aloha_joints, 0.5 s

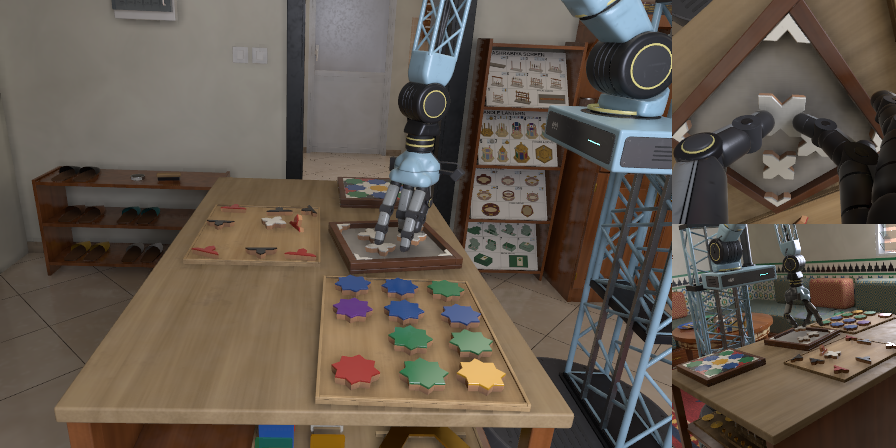R joints -7 39 4 132 -15 9 -33, 511 86 67, 0 0 -100, 54 84 0, 18, tips 0 -22 175, 30 95 176, 0 19 178, -30 95 176. Torso joints 585. Base. Camera 680 1173 466, 0 -94 -34, -100 -2 4
[-0.128, 0.678, 0.067, 2.310, -0.259, 0.164, -0.568, 0.12, 0.000, -0.022, 0.175, 0.030, 0.095, 0.176, 0.000, 0.019, 0.178, -0.030, 0.095, 0.176, 0.585, 0.000, 0.000, 0.000]

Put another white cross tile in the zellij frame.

[-0.134, 0.694, 0.063, 2.306, -0.260, 0.154, -0.565, 0.02, 0.000, -0.009, 0.170, 0.030, 0.094, 0.176, 0.000, -0.003, 0.169, -0.030, 0.093, 0.176, 0.585, 0.000, 0.000, 0.000]
